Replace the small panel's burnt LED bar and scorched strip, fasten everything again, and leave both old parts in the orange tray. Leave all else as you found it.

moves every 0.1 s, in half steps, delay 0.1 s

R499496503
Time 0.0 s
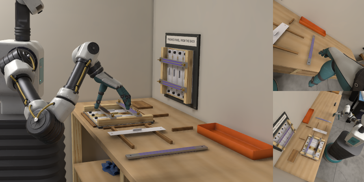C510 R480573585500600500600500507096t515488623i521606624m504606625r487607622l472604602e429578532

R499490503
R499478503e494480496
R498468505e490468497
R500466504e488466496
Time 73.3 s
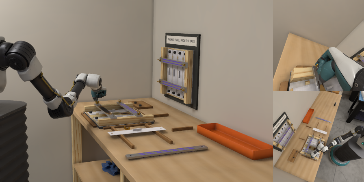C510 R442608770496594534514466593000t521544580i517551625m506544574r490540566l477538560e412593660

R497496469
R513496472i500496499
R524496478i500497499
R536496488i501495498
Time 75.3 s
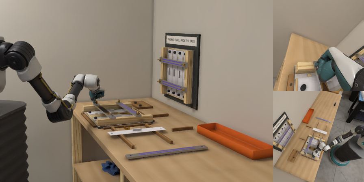C510 R442608764496594535514466593000t521544580i518547624m506544574r490540566l477538560e413596654

R519496499i500499500
R513494500
Ri500502501
R497496499
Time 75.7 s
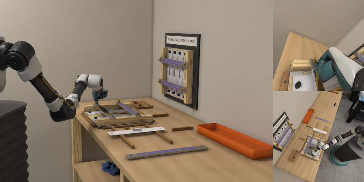C510 R446608764496594534514467593000t521544580i517546624m506544574r490540566l477538560e417594654

hold
hold
hold
R494492496
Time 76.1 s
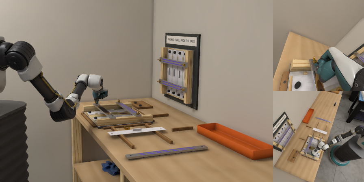C510 R446608764496594534514466593000t521544580i518547624m506544574r490540566l477538560e417594654

R489488493
R492474501
R501464515
R510462533
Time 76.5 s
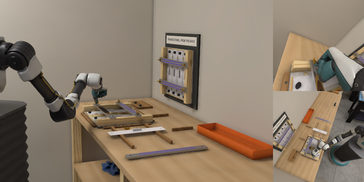C510 R445605764496594535514466593000t521544580i518547624m506544574r490540566l477538560e416595654

R513470540
R509480529
hold
R497496499
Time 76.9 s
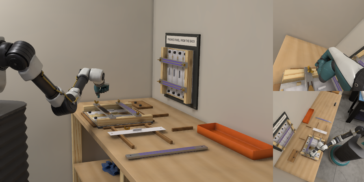C510 R447600770496594534514467593000t521544580i518547624m506544574r490540566l477538560e416589662

hold
hold
Rt500500502i499504501
Rt499499516i498518504
Rt497483537i497538504
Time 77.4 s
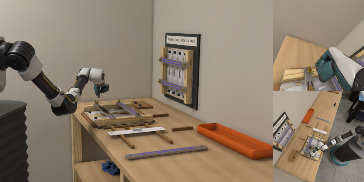C510 R447600770496594534514467593000t521544580i518547624m506544574r490540566l477538560e416589662

Rt494455541i498550500l501501500
Rt495449526i499542496
Rt497462507
Rt499481497
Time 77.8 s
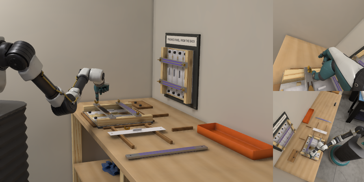C510 R447600770496594534514466593048t516507625i515596627m506544574r490540566l478539560e416589662

Rt500493498
hold
hold
R497498499498504501500t500512501i500493501
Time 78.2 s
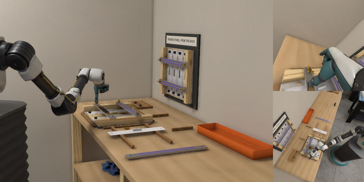C510 R447600770496594534514467593070t515488623i515603624m506544574r490540566l478539560e416589662

R497502497496508500500t500516500i500488501
R495504498492512501500t500515497i500489500
R492506497487516500500t500512490
R490506497484522502500t500512484i500492489
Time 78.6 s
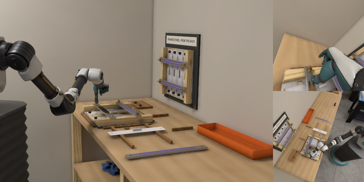C510 R447601770497595531520470593047t515505622i515590626m506544574r490540566l478539560e415590663

R490510497480526503500t501511486i501488482
R490510497479528501500t501512492i501490484
R490508497479528501500t501510497i501491492
R490506495479528501500t501511499i501490498
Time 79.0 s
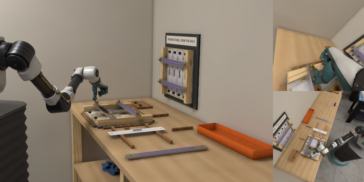C510 R446604769500598518537483591025t517520607i516577608m506544574r490540566l478539560e408588668

R492504495479526501500t500506500i501491500
R492504497481524501500t499498499i500499499m500500499r500500499l501500499
R492504497484520502500t500496500i501496500m500499500l501500500
R495504498488516502500t501499500m500499500
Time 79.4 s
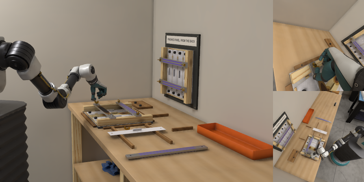C510 R445606768501600505553496585016t516525606i517569608m506544574r490540566l479539560e403585675

R497504497492510501500t501502500m500500501
R497504497t501504500i500498500
R497506497t500501500m500501500
R497508499t500503499i500496498m500500498r500500499l500500499
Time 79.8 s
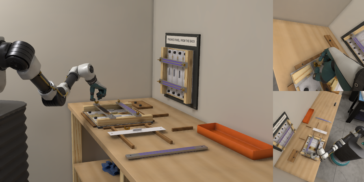C510 R444608768500600500558500581012t518527606i518565608m506543575r490540566l479539560e401583677

R499508498t499500500i500499500m500500499r500500501l500500499
R497506499t500503499i500497499m500500499r500500499
R497506499t500501500i500500501m500500501r500500501
R497506499i500501500l500500501
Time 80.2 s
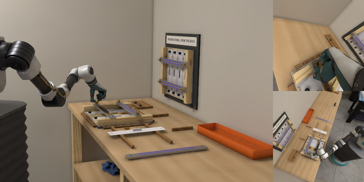C510 R444610768500600500558500581009t517529606i518563607m506543573r490540565l479539559e401583677

R499506498t500500501
R499504498i500501500
hold
R497498497
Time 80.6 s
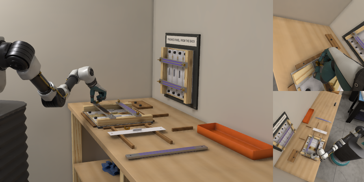C510 R444612768500600500558500581009t517529607i518564607m506543574r490540566l478539560e401584676

Rt500505500i500495501
hold
Ri500495500
Rt500502500i501494500
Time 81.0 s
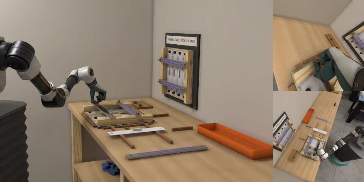C510 R444612768500600500558500581004t517533607i518560609m506543574r490540566l478539560e401584676

Rt500499499i500498499r500500499
Rt501501498i501496497m500500498r500501498l501500498
Rt501505496i501494495m500500497r500500497
Rm500500497r500500497l501500497
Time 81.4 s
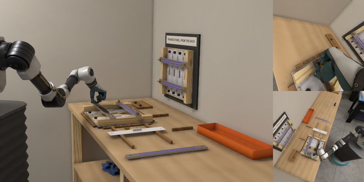C510 R444612768500600500558500581003t518533606i518559608m506543573r490540565l479539559e401584676

R497496499500498500500t500506498i501493497m500500497r500500497
R497494499500486500500m500500497r500500497l501500497
R497494499502470499500m500500497r500500497
R497494499502462499500t501505498m500500497r500500497l500500498
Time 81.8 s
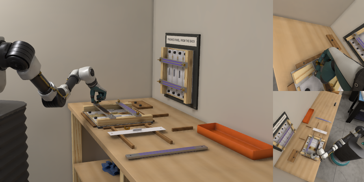C510 R444612768500600500553500585002t517534606i518558608m506543569r490540561l479539556e401584676

R497496499500460500500m500500497r500500497l500500498
R497494499500460500500
R497492499500460500500m500500497r500501498l500501498
R497488499502468499500
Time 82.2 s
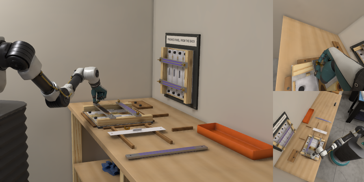C510 R444612768500600500528500596001t517534606i518558608m506543566r490540558l479539553e406584675

R497486499500480500500
R497484497500490500500m500501499r499501499l500501499
R497484497
hold
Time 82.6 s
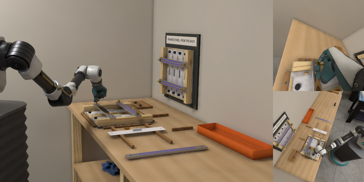C510 R444609768500600500515500599002t518534606i518558608m506544563r490541557l478541552e409582675

Rr500501499l500501499
hold
hold
R497486499
R494478502500502500500
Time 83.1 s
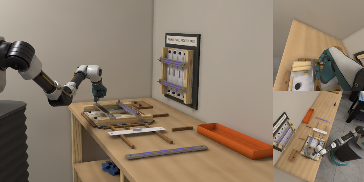C510 R444609768500600500515500599002t518534606i518558608m506544563r490542556l478542551e409582675

R485482510500506500500
R469500520500512500500
R451518535500520500500
R440532544500524500500
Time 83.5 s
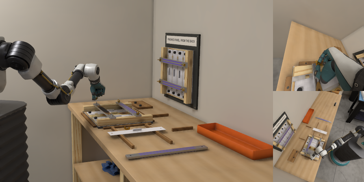C510 R442607770500600500519500598002t518534606i518558608m506544563r490542556l478542551e407581677

R435544548499526498500
R440550544501524497500
R454550532502518499500
R471548519502512499500
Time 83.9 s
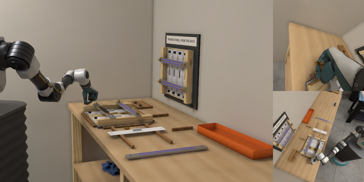C510 R429617780500600500537500593002t518534606i518558608m506544563r490542556l478542551e395578683

R488536507
R494526500
R499514496
R497506499
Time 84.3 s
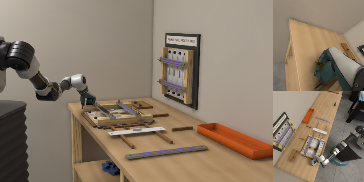C510 R427625782500600500540500592002t518534606i518558608m506544563r490542556l478542551e392577684

hold
R497496499
hold
hold
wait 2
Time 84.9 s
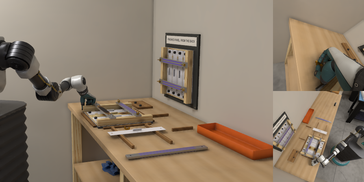C510 R426626782500600500540500592002t518534606i518558608m506544563r490542556l478542551e392577684

hold
Rt501503499i501496498
Rt500499500i500499500
Rt500498500i500502500
Rt500496501i500504500
hold
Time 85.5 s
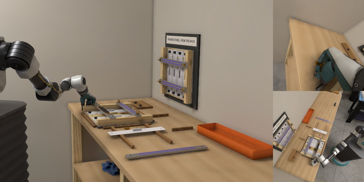C510 R427626782500600500540500592004t518533606i518559608m506544563r490542556l478542551e392577684

Rt500498500i500503500m500500501
Ri499502500m500499505r500498503l500499501
Rm500498507r500498506l501498505
R497490499t500501500m500499507r500499505l501497505
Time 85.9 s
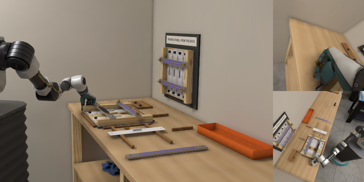C510 R427626782500600500540500592009t518530606i518563608m506544565r490542557l478542551e392577684

R497478499m500500506r500500503l501498505
R500464500r500500502l500499504
R503456501r500500502l500500503
R511454511m500501501r500500502
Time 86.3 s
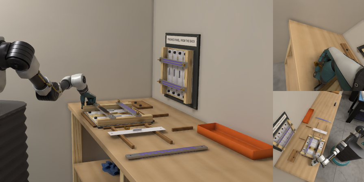C510 R427623783500600500540500592008t518530606i518564608m507543573r490540562l479539557e392577684

R520456525r500500502
R523462528r500500502
R519474521r500500502l501500501
R510486509
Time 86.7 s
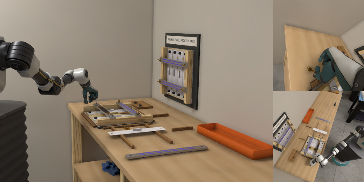C510 R430615787500600500540500592008t518531606i518564608m507544574r490540565l478539559e394569689

hold
hold
hold
hold
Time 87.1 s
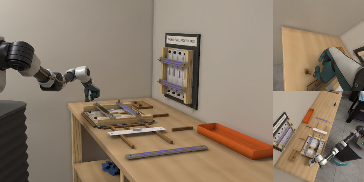C510 R432613788500600500540500592008t518531606i518564608m507544574r490540566l479539560e395566690

hold
Rt500499501i500501502m500500501
Rt500492509i499510511m499501512
Rt500478517i501524517m498510532
Rt498465516i504535513m499538547
Rt500467507i504528505m501561537
